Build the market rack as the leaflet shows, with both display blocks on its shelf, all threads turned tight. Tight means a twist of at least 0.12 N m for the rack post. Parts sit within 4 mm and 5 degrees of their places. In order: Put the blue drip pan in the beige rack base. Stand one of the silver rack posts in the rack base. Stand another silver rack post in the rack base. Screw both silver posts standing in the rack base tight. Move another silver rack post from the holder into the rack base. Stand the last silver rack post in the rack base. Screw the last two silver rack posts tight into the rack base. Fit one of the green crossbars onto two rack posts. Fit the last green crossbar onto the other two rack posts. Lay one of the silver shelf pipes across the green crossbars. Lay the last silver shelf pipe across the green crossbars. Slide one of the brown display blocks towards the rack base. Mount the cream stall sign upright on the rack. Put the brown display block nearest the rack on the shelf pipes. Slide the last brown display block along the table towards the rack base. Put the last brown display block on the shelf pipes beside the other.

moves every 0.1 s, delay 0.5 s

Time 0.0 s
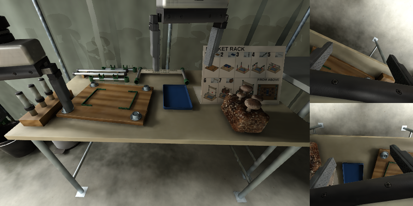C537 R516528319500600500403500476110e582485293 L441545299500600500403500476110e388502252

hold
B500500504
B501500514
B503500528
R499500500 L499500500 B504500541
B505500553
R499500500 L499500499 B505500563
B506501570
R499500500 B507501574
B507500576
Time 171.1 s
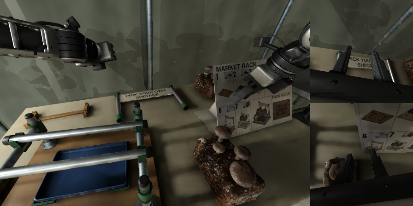C537 R565560337476591534586503551033e625532268 L455543376502542591597479508040e410499273

R450465508511481521500e494492513
R449458509514483524500e493490513
R452450512516486526500e493490513
R456444516517490527500e491492516
R462440520518495528500e490491516
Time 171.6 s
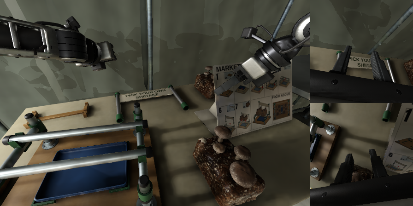C537 R546552339447579531566515573033e622530273 L455543376502542591597479508040e410499273

R470438526519501528500e490492515
R480438533518507526500e488490516
R489442539516512524500e487492517
R498449545514517521500e487492516
R506459549511523517500e485490516
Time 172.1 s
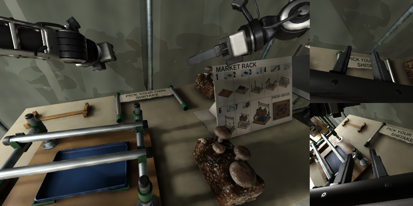C537 R520527346412538529537515592033e618525282 L455543376502542591597479508040e410499273

R513470552508527512500e485490515
R518482551504529507500e485493515
R522495550499529503500e484492514
R523508546494529498500e484492513 L500500500
R523516540491528494500e484491512
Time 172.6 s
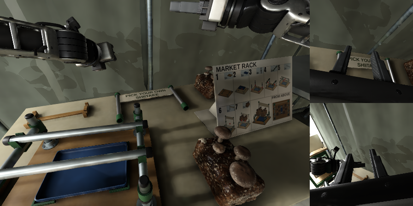C537 R513497366415488551550506586033e611519290 L455543376502542591597479508040e410499273

R522525532488526491500e484493512
R521531525485523488500e485494510
R518535517483519487500e486494509
R515534510483515486500e487494508
R512533504483512486500e488495507
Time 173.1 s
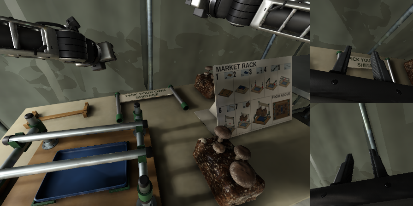C537 R523492392452483586586509550033e602515298 L455543376502542591597479508040e410499273

R510531501484510487500e488495506
R507527497486507489500e490496505
R506522496487505491500e492497504
R504517496489504493500e493499504
R502512496493502495500e495499503
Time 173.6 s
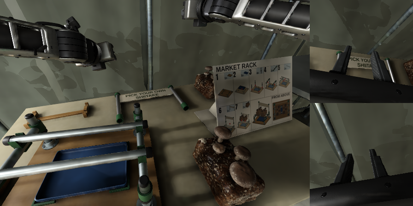C537 R534511402488520597599493514033e595512303 L455543376502542591597479508040e410499273

R501507497496501497500
R501502499
hold
hold
hold
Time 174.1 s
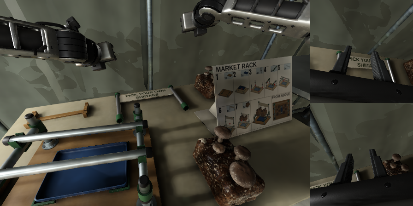C537 R536522400501540591598480508033e591511305 L455543376502542591597479508040e410499273

R499516499495500499500 L500514499494500498493
R498534497489500497500 L500530498487500497500
R497550496484500496500 L501543498482500496500e505511510
R497557495481500496500 L501550497478500495500e503521514
R497561495480500495500 L501555496476500494500
